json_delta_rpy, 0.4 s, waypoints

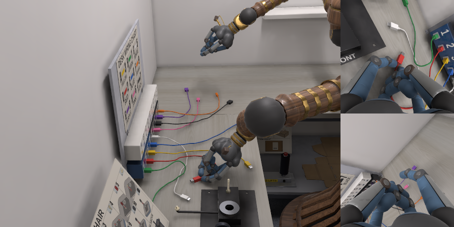R 701 -467 244, 78 5 -63, -63 -4 -78, 0, tips 0 27 137, 22 0 179, 0 -26 93, -23 1 179. L 637 256 11, 66 34 -67, 59 31 74, 0, tips 0 -27 137, 15 2 173, 0 26 94, -16 1 173. Base. Camera 508 1443 962, 17 -85 -49, -98 -17 -6

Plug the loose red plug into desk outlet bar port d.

{"right": {"position": {"x": 0.9, "y": 0.3, "z": -0.2}, "thumb": {"thumb_x": 0.0, "thumb_y": 7.8, "thumb_z": -15.9}, "index": {"index_x": -0.4, "index_y": -0.5, "index_z": -0.7}, "middle": {"middle_x": 0.0, "middle_y": 1.1, "middle_z": 16.7}, "ring": {"ring_x": -0.6, "ring_y": 0.8, "ring_z": 0.3}}, "left": {"position": {"x": -2.3, "y": 0.2, "z": -12.1}, "rotation": {"roll": -0.5, "pitch": 1.5, "yaw": -0.1}, "thumb": {"thumb_x": 0.0, "thumb_y": -7.1, "thumb_z": -15.0}, "index": {"index_x": -14.4, "index_y": -2.0, "index_z": -5.8}, "middle": {"middle_x": 0.0, "middle_y": -1.2, "middle_z": 14.9}, "ring": {"ring_x": 13.5, "ring_y": -2.0, "ring_z": -3.8}}}
